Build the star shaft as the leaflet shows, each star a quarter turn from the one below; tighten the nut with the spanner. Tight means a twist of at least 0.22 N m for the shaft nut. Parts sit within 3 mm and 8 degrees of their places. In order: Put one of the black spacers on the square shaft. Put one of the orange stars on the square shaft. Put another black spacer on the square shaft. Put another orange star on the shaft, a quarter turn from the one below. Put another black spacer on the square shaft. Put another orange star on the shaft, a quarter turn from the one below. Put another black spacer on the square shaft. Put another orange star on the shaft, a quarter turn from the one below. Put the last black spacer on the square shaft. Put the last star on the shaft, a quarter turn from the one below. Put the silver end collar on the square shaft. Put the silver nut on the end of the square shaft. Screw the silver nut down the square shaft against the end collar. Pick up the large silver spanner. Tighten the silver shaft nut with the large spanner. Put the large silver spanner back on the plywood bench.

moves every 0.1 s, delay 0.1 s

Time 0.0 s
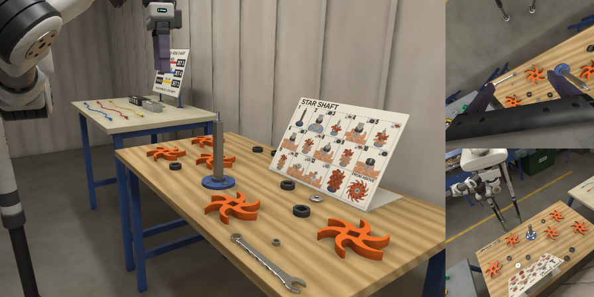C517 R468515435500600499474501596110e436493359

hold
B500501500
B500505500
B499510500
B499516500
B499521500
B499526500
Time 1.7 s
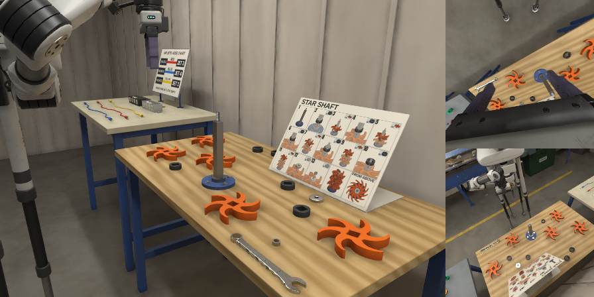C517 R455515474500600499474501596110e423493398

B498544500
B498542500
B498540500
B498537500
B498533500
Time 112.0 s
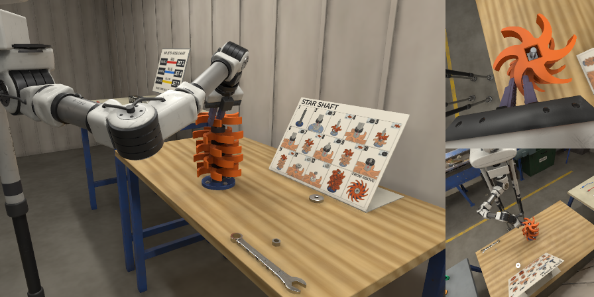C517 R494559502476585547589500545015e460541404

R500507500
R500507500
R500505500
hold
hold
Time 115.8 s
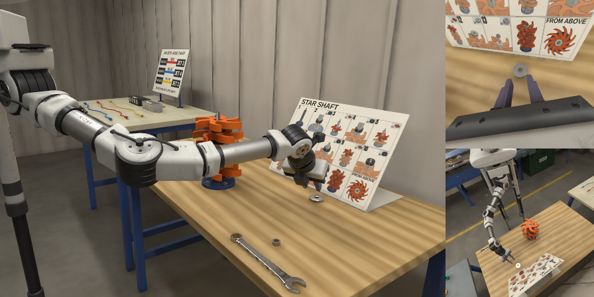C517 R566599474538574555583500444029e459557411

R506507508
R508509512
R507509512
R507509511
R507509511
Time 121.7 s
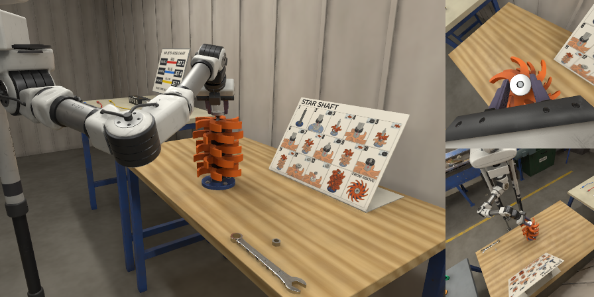C517 R497553518505575566600500492042e459544403

R500508499
hold
R500500500
hold
hold
R500500500500500500520
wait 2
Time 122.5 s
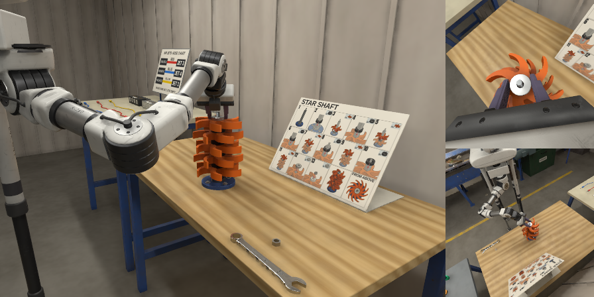C517 R497557518505574566600500492042e458547403

hold
hold
hold
R500494499
R500482497
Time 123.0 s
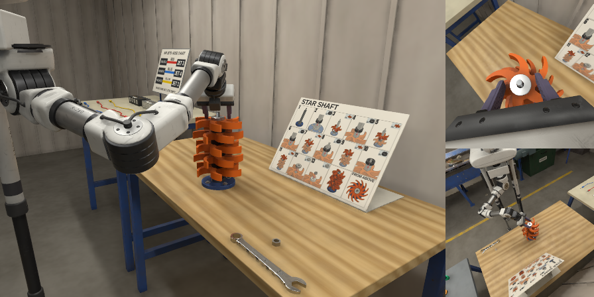C517 R497557518505574567600500492062e458547403

R500477487498500501500
R501482471496500501500
R502495456494501501500
R502508448494502500500
R502516446493502500500
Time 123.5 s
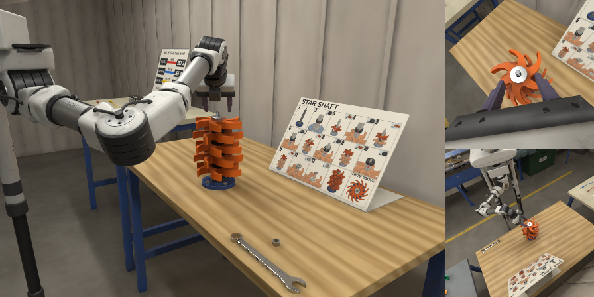C517 R497549508505577563600500492062e456541398

R501520445493501501500
R502520445492501501500
R504520445491502501500
R508520445490502502500
R513520446488502502500
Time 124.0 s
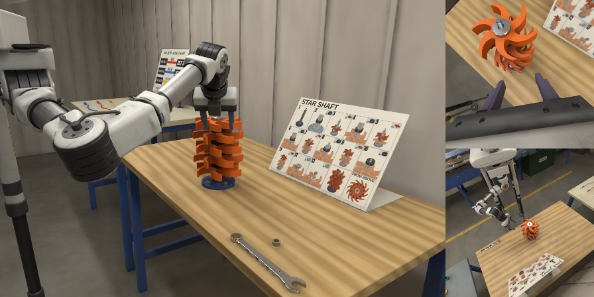C517 R498558481506585553599500489062e442544384

R518521447487503502500
R522520449485503502500
R525522451484504502500e502488499
R527524454485503502500
R528528456486503502500
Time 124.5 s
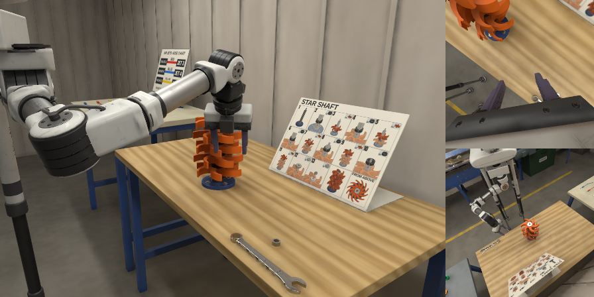C517 R507569455505595532599500484062e438539380

R528529458488503502500
R526532460489503502500
R526535462490502502500
R525537463491502502500
R525537464491502501500
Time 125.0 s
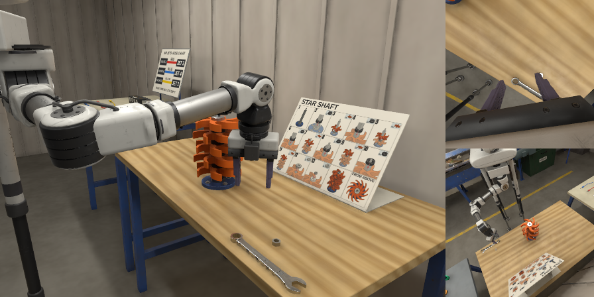C517 R522586432501599511598501479062e442537383

R523534467492502501500
R520528473493501501500
R513519482
R506509492498500499500
R502502498
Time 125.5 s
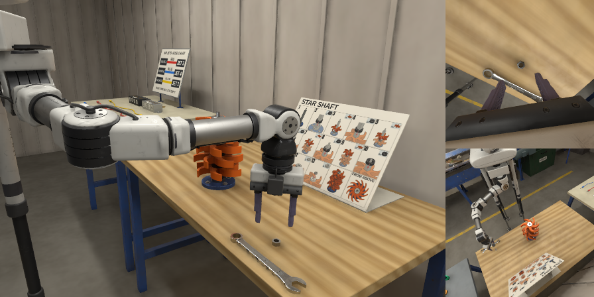C517 R531599419499600501597501477062e446539387

hold
hold
R501505503500501500474
R502511505
R502515507
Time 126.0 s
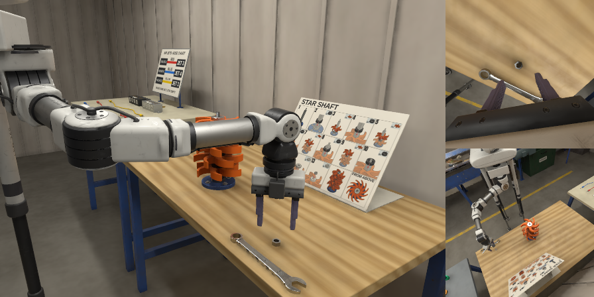C517 R531600419500600500597500476062e446539387

R502515506499500500500
R502515507
R502515506
R502514505
R502514503
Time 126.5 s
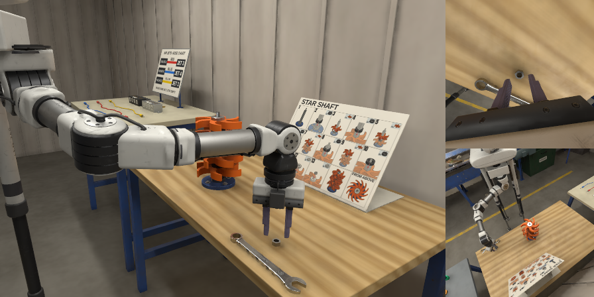C517 R532608422500600500597500476036e448543389

R501515503
R500514502
R500509501
hold
hold
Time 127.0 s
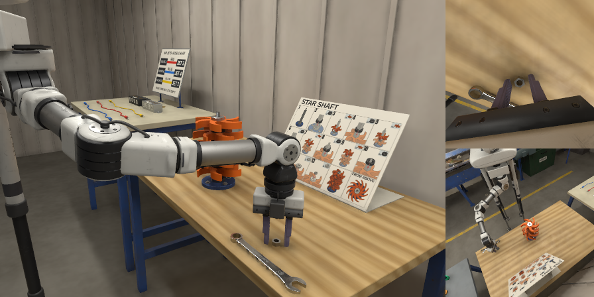C517 R533614423500600500597500476036e449546391

hold
R500500500500501500464
hold
hold
hold
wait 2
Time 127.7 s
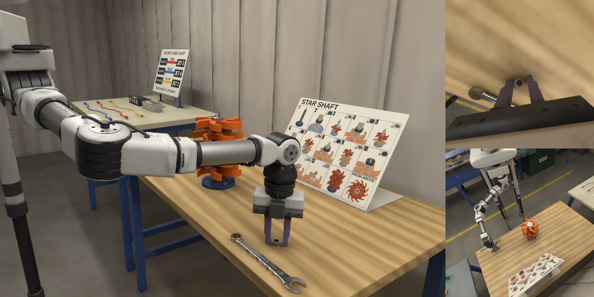C517 R533614423500600500597500475022e449546391

hold
hold
R500492501
R499478502
R497465508500499500500e498489496
R493458517501498500500e501485497
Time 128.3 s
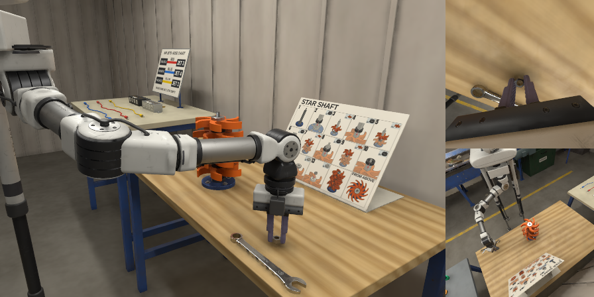C517 R533610423500600500597500475018e449544390

R489457529501497500500e503483499
R486458538500497500500e504483501
R483462544500497500500e506484504
R483463545500497501500e508484507
R482463545500496501500
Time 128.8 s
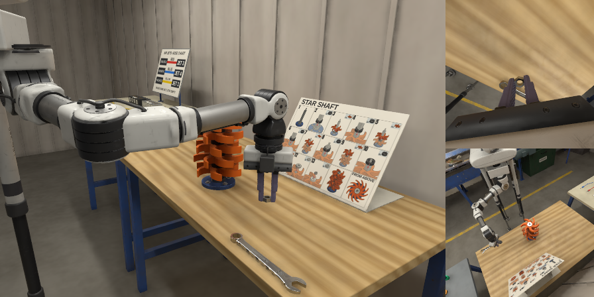C517 R527590438501600500598499479018e450536390

R483463545500496501500
R483463546500496500500
R483463545500497500500
R482463545500497500500e512468517
R482463546500496501500e512465520
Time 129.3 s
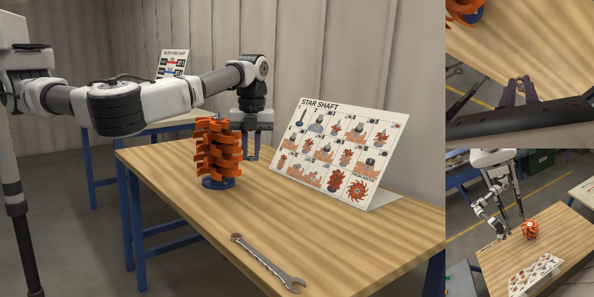C517 R518570463500600499599499486018e457524398

R483462546500496500500e512462524
R482463546501496500500e510463525
R482464545501497500500
R482467546500496501500
R482473547500496501500
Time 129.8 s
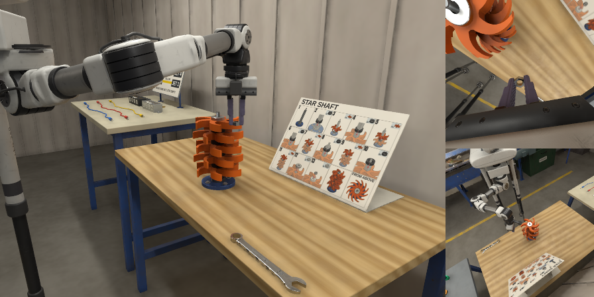C517 R509551485500600500600500492018e463507411

R482483549500496500500
R481492548500497500500
R481500547500496500500
R484505542
R487508535501497500500
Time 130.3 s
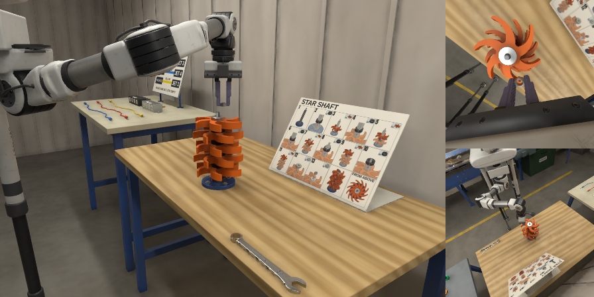C517 R501545507500600499600500498018e467503424

R491507523
R496506511
hold
R500502500
hold
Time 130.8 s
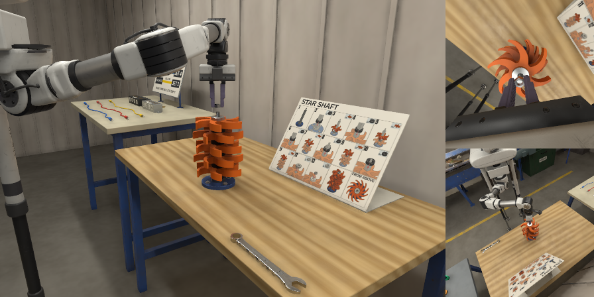C517 R497548517500600500600500501018e470504432

hold
hold
R501503499
R502506498
R502508498
R501507499
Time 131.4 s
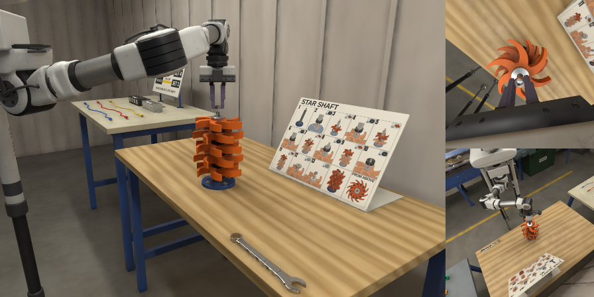C517 R497550517500600500600500501018e470505431

R500506500
R500506500500496500500
R500504500500480500500
R500503500500462500500
R500500500500451499500
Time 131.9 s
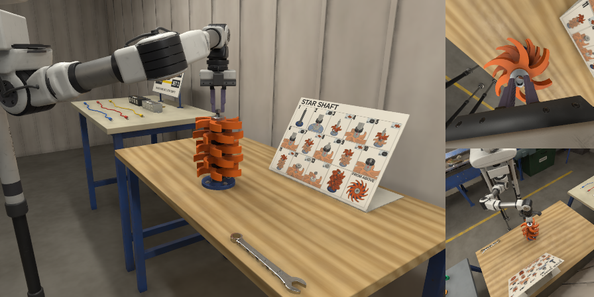C517 R498553516500600500599500511018e470507431

R500500500500448499500
R500500500500448500500
R500500500500448500500
R500500500500448500500e499495500
R500500500500451499500
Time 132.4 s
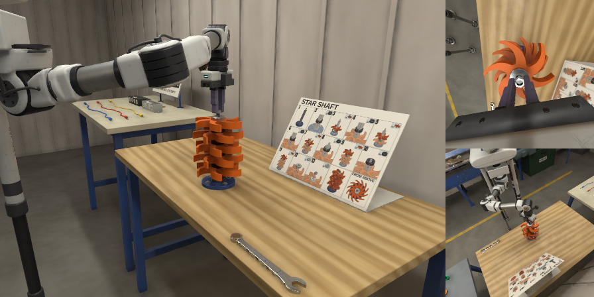C517 R497553516500600500556500583018e471511431

R501501500500468500500
R500503500
R500504500500498500500
R500504500
R501502500
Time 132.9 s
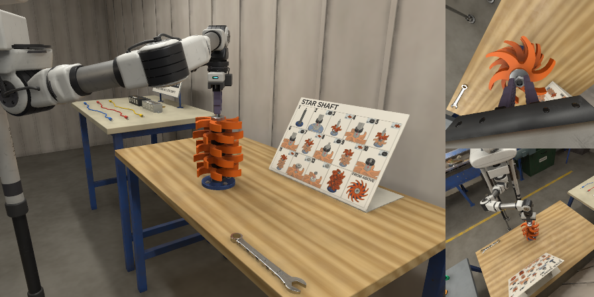C517 R497554516500600500513500599018e471510431

hold
hold
R501501500500522500500
R501501501500543500500
R501501501500556500500
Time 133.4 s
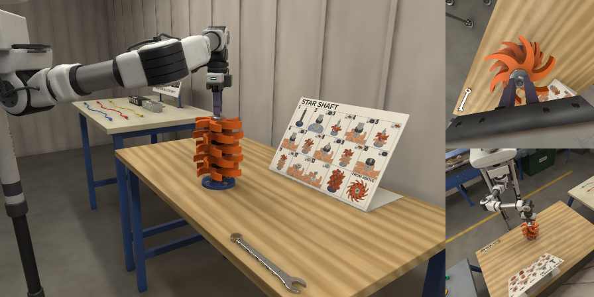C517 R497554516500600500530500595018e471510431

R501501501500557500500
R501501501500557500500
R501501501500557500500
R501501501500558500500
R501501501500558500500
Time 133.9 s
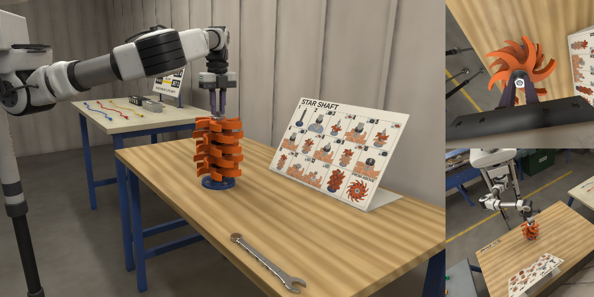C517 R497554516500600499595500530018e470505431

R501501501501557500500
R501501501501557500500
R501501501501557501500
R501501501500558501500
R501501501500558501500
